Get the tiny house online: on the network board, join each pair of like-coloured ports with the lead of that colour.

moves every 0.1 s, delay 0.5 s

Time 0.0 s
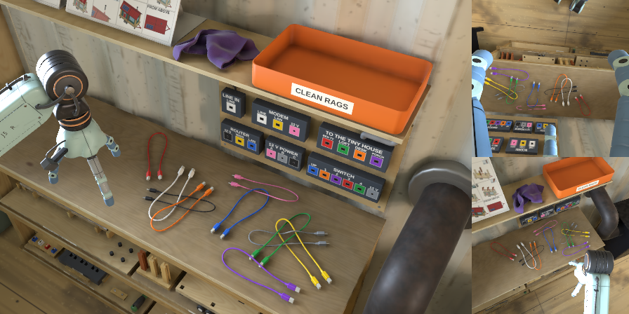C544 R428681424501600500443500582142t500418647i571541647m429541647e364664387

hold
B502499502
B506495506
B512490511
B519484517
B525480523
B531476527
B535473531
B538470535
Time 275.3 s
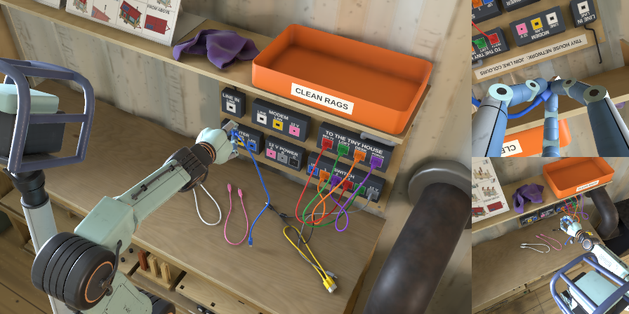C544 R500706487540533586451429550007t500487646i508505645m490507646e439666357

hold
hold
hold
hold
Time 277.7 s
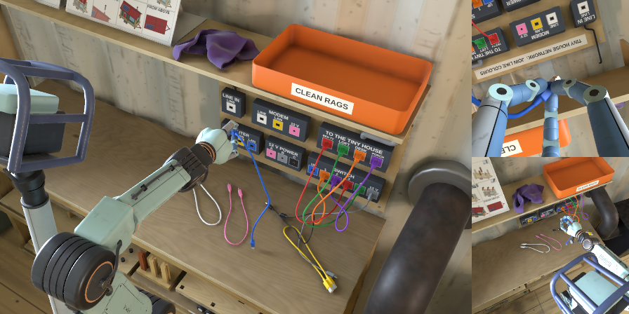C544 R500706487540533586451429550007t500487646i508505645m489507646e439666357

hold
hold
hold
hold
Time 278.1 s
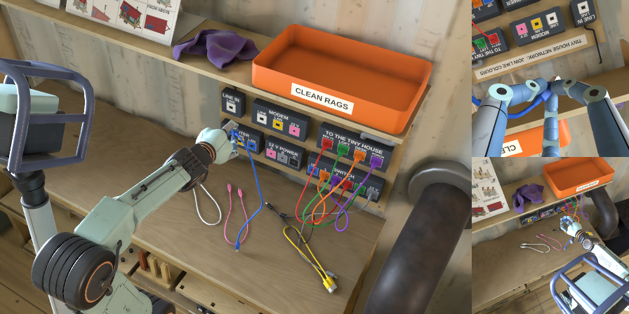C544 R500706487540533586451429550007t500487646i508505645m489507646e439666357

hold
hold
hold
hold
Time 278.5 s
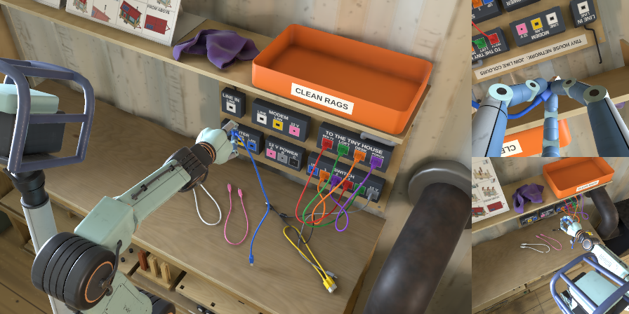C544 R500706487540533586451429550007t500487646i508505645m489507646e439666357

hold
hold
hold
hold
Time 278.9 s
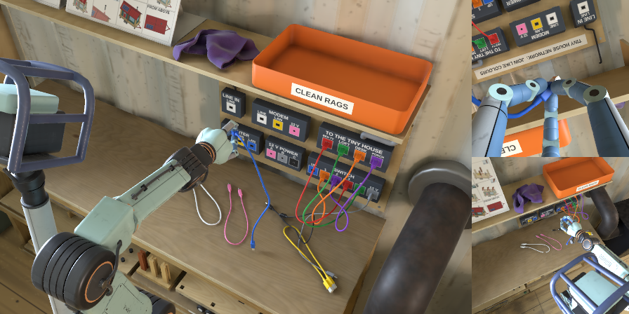C544 R500706487540533586451429550007t500487646i508505645m489507646e439666357

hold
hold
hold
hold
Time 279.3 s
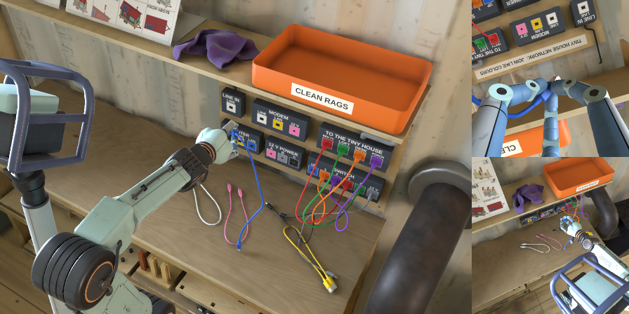C544 R500706487540533586451429550007t500487646i508505645m489507646e439666357

R501501499500501499500
R506505498501503498500
R514510496503507496500
R521515492504510494500
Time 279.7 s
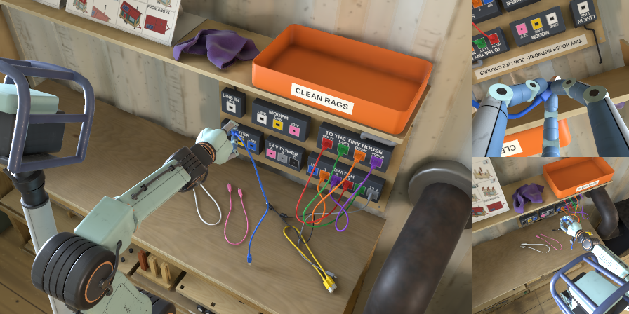C544 R500706487540533586451429550007t500487646i508505645m489507646e439666357

R521516489503510493500
R515511491502508495500i493495496m511492493
R507505495
R502501498500501499500m510492494
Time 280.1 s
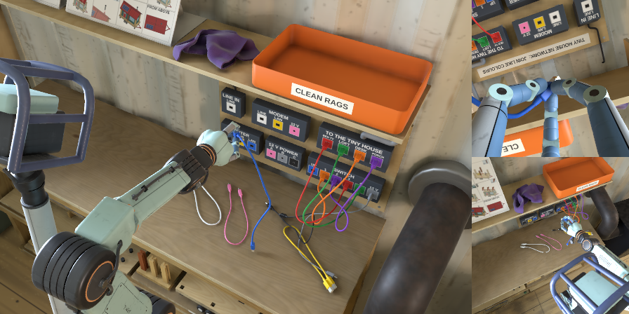C544 R502707486543531585451429551007t500487646i508505645m489507646e439666357

hold
hold
hold
hold
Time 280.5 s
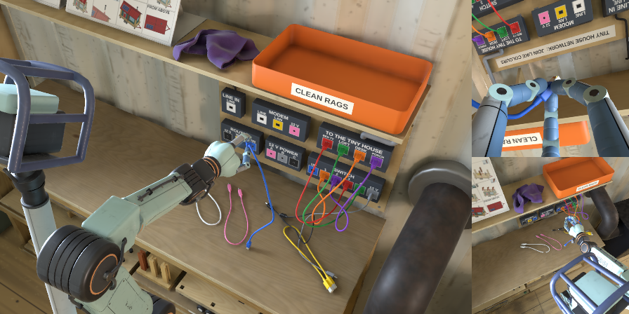C544 R510712483556524580452431554007t500487646i508505645m490507646e440665360

R508503504500501500500
R517507507
R522519506502503500500
R524532502504506501500
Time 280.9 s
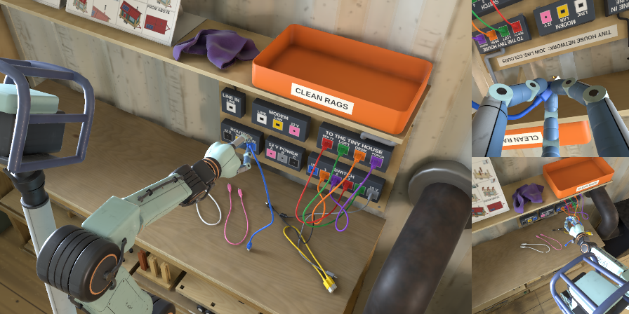C544 R510712482556523580452431554007t500487646i508505645m490507646e440665360

R524544500505508501500
R524550501505510501500
R523548507506511501500m511491493
R521543514506511501500
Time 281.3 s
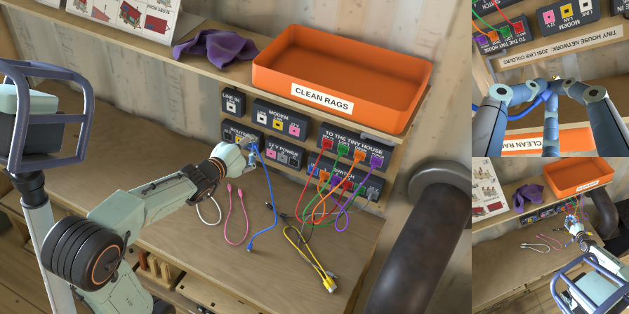C544 R515714484557523579452431555007t500487646i508505645m490507646e441664365

R520541518506512501500t500510495i491494494m512490492
R519539519506512501500t500509496i492495495m510491493
R519539521506512502500
R520540523507512502500
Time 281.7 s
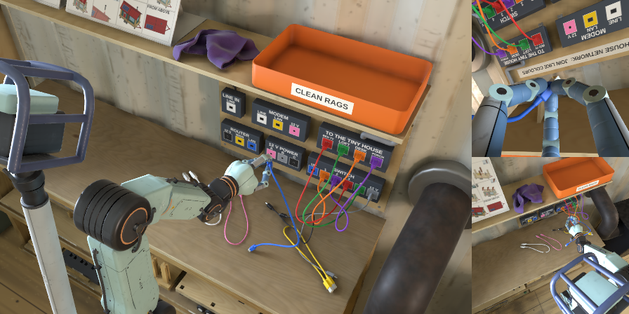C544 R526734485566519573461426555007t500487646i508505645m490507646e450662383

R520543523507513501500
R520545522506513501500t500510495i491494494m512491492
R520546522506512502500t500511494i490493493m514490491
R521547523507511502500t500512494i489493493
